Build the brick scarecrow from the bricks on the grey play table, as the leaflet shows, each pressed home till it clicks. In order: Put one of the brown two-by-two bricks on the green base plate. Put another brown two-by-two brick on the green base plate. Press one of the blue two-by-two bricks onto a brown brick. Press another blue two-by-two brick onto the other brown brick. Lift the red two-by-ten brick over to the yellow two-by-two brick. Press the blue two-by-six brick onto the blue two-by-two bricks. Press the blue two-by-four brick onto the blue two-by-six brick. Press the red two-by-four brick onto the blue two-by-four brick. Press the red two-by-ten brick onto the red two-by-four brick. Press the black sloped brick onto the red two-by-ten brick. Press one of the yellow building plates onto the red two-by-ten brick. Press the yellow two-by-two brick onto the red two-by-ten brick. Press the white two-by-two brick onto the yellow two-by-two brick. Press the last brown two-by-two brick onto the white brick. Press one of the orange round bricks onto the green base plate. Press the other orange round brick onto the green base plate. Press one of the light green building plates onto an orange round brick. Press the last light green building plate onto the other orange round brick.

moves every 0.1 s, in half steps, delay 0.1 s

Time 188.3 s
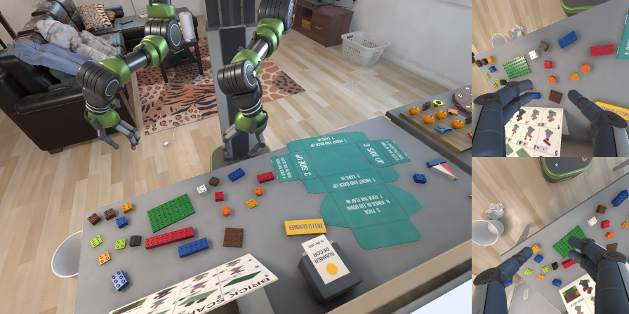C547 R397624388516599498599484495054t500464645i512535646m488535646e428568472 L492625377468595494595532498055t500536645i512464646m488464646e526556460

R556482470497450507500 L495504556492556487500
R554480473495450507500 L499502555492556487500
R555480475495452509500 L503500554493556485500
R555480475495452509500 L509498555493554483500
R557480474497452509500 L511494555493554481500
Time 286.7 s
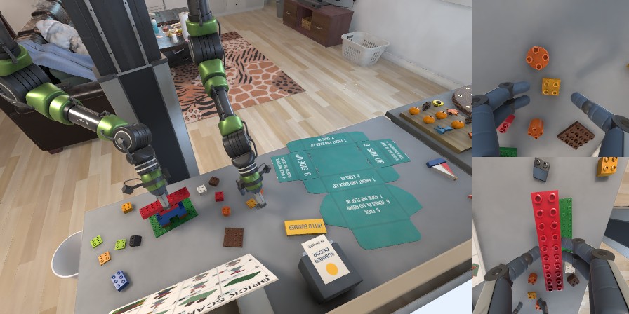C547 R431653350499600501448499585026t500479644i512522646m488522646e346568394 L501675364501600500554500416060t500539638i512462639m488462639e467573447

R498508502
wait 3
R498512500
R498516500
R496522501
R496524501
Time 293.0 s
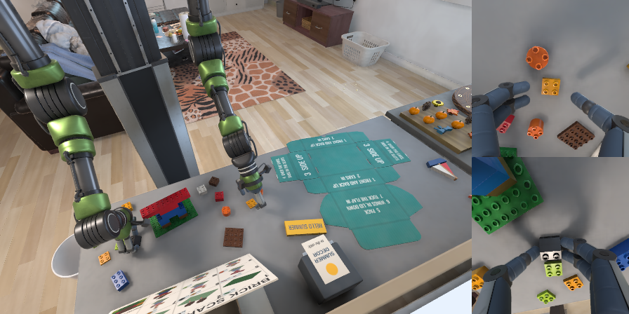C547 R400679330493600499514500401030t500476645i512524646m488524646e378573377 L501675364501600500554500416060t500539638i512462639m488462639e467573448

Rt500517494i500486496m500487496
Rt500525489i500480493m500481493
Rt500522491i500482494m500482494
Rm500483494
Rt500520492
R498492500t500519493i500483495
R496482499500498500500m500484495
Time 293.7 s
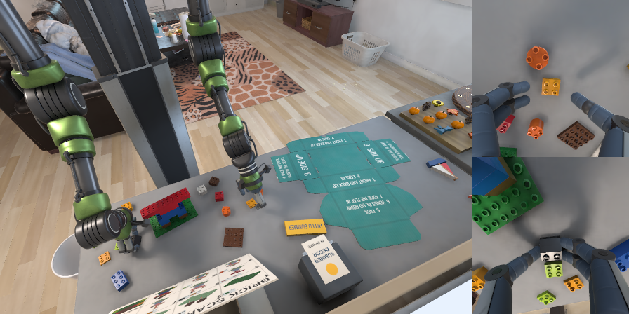C547 R400680330493600499514500401026t500479644i512522646m488522646e378573377 L501675364501600500554500416060t500539638i512462639m488462639e467573447

R489470494500486500500
R482464489500468500500
R473468482500444500500t500518493i500484495
R468474479500424500500m500485495
R468480477500412500500
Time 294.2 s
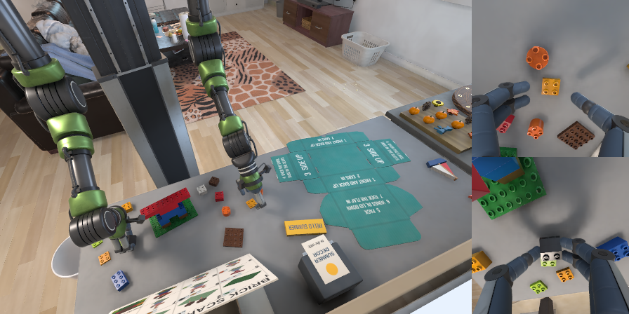C547 R398674328494600498529500404026t500479644i512522646m488522646e377573380 L501675364501600500554500416060t500539638i512462639m488462639e467573448

R467482475500406502500t500517494
R469486473498404502500
R469488473498402502500
R471488474500402500500
R471488474500402500500
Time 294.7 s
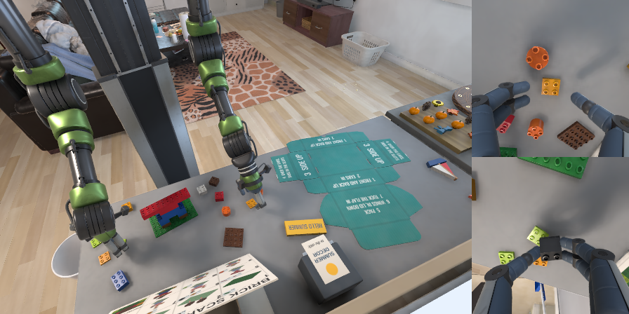C547 R391671322496600494583500444026t500479644i512522646m488522646e375573384 L501675364501600500554500416060t500539638i512462639m488462639e467573447

R471490474500402500500
R471494470498402502500
R469502471498404502500
R471510472498408500500
R476518478498416500500
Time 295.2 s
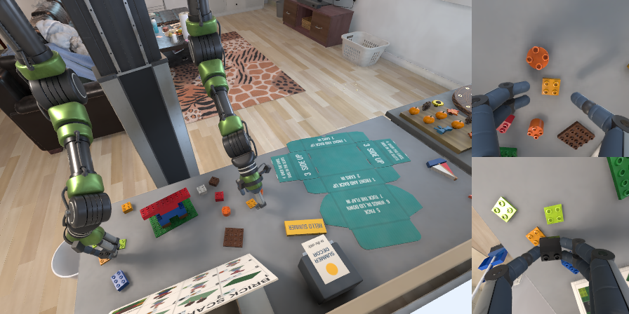C547 R385670315502600494598500519026t500479644i512522646m488522646e372573392 L501675364501600500554500416060t500539638i512462639m488462639e467573447

R483524485498430500500
R490528491498452500500
R495526497498472500500
hold
R498508500500494500500
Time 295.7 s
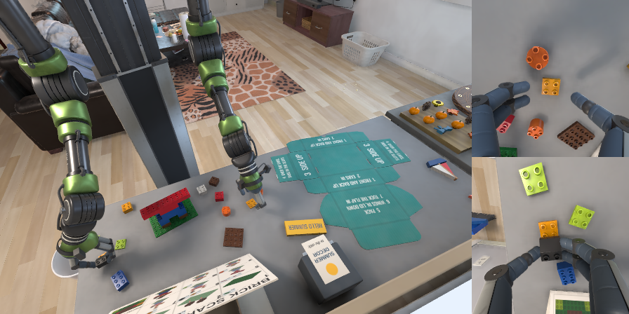C547 R382675312504600494583500556026t500479644i512522646m488522646e372572394 L501675364501600500554500416060t500539638i512462639m488462639e467573447

hold
R498500502
hold
hold
R497498505
R493500509500502500500
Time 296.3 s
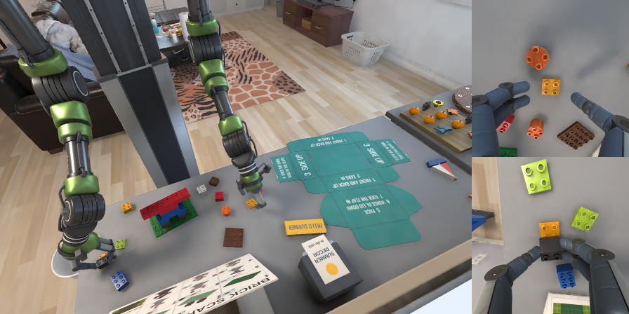C547 R382676312504600495581500558026t500479644i512522646m488522646e372572394 L501675364501600500554500416060t500539638i512462639m488462639e467573447

R489502518
R486502523502504500500
R486502523
R489502518
hold
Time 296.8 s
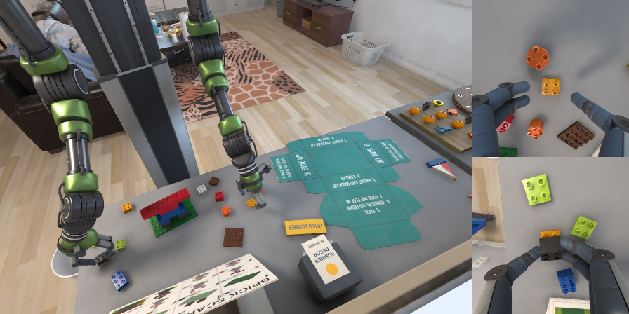C547 R380676315504600495582499557026t500479644i512522646m488522646e372572396 L501675364501600500554500416060t500539638i512462639m488462639e467573447

R497504507
R498504502
R498506500
R500506500
R500506502
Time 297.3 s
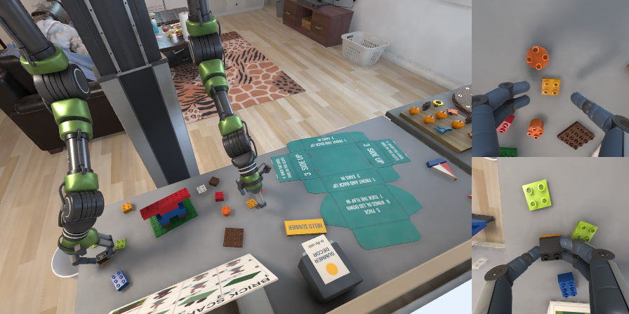C547 R379677316504600496582499557026t500479644i512522646m488522646e372572397 L501675364501600500554500416060t500539638i512462639m488462639e467573447

R500512502
R498518502
R498518502
hold
R500506502
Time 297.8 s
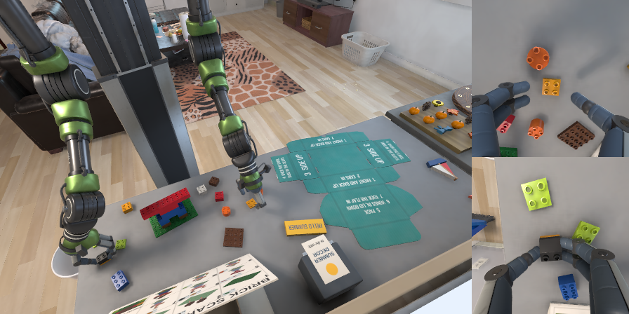C547 R379678316504600495582499557026t500479644i512522646m488522646e372572396 L501675364501600500554500416060t500539638i512462639m488462639e467573447

R500502502
R500502502
hold
R500502502
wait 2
R500492502
R503480504502498500500
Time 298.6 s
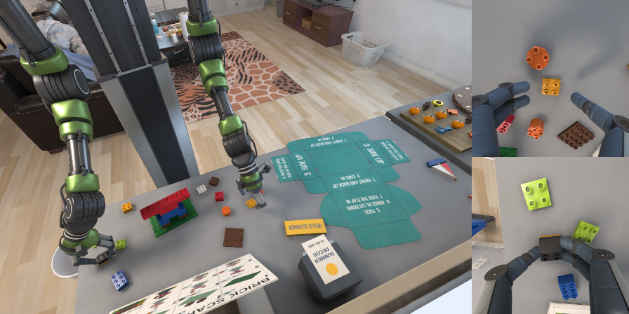C547 R379678316504600495582499557026t500479644i512522646m488522646e372572396 L501675364501600500554500416060t500539638i512462639m488462639e467573447

R511456508500486500500
R525434516500472498500
R545418527500446498500
R563412538500424498500
R574412544500406498500
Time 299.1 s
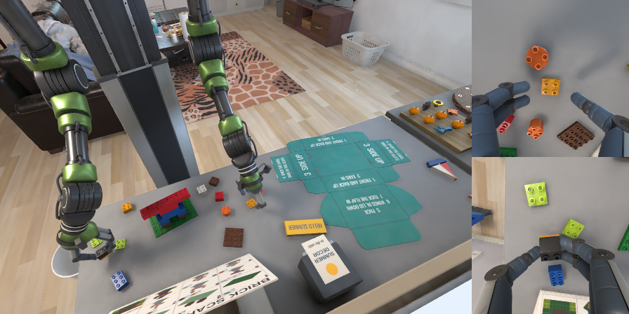C547 R383669318505600497574499568026t500479644i512522646m488522646e369571404 L501675364501600500554500416060t500539638i512462639m488462639e467573447

R579416546499400496500
R578418544499396496500
R580422543499396496500
R585428549499396496500
R588438556499400496500
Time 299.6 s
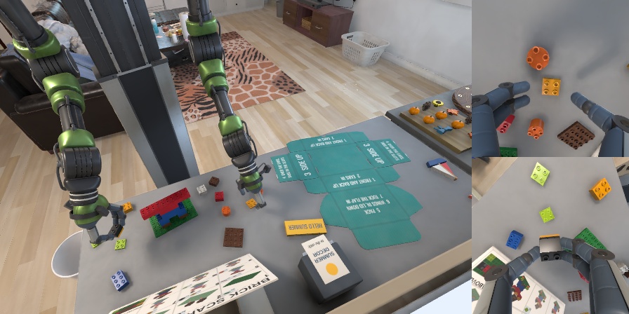C547 R399651328507600501511498599026t500479644i512522646m488522646e358565416 L501675364501600500554500416060t500539638i512462639m488462639e467573447

R583462561499412496500
R573486559499430496500
R555506548501454496500
R536514535502474498500
hold
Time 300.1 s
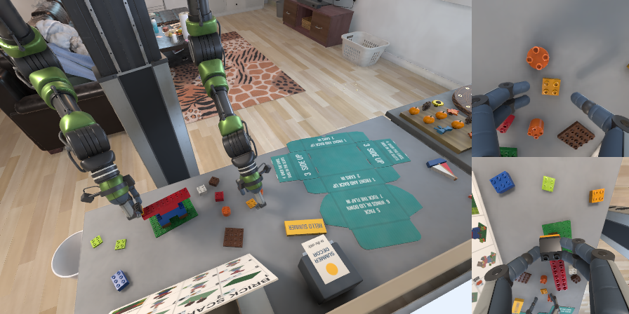C547 R415643339506600504453499588026t500479644i512522646m488522646e348563414 L501675364501600500554500416060t500539638i512462639m488462639e467573447

R508506509
hold
hold
R500500502500500498500
hold
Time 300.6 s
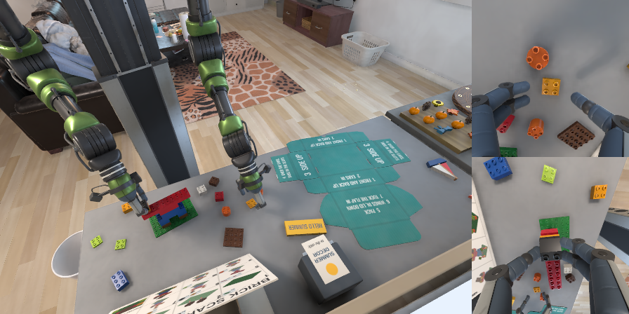C547 R417645342507600505449499586026t500479644i512522646m488522646e346563412 L501675364501600500554500416060t500539638i512462639m488462639e467573447

hold
hold
R498504502
R500506502498502500500
R500508502
R500508500
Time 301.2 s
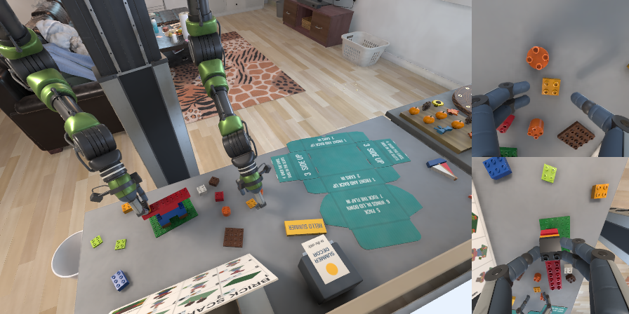C547 R417646342507600505449500586026t500479644i512522646m488522646e346563412 L501675364501600500554500416060t500539638i512462639m488462639e467573447

R500506500
R500506500
R500506502
R498508502
hold
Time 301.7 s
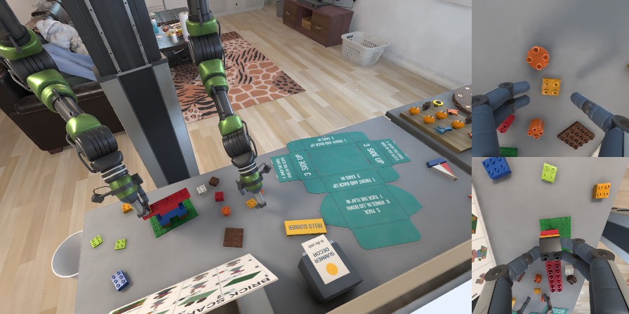C547 R417647342507600504450500586026t500479644i512522646m488522646e346563412 L501675364501600500554500416060t500539638i512462639m488462639e467573447

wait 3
R498508500
R498512500
hold
R498512502
R498508502
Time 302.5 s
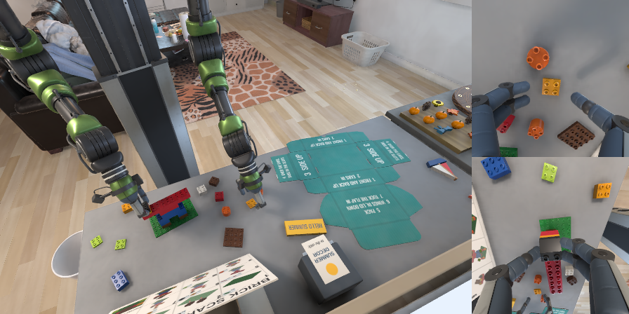C547 R417648342507600504450500586026t500479644i512522646m488522646e346564412 L501675364501600500554500416060t500539638i512462639m488462639e467573447

R498504500
R498502500
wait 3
R498506500
R498508500
R498510502 L500500500
hold
hold
R498506500500500500500
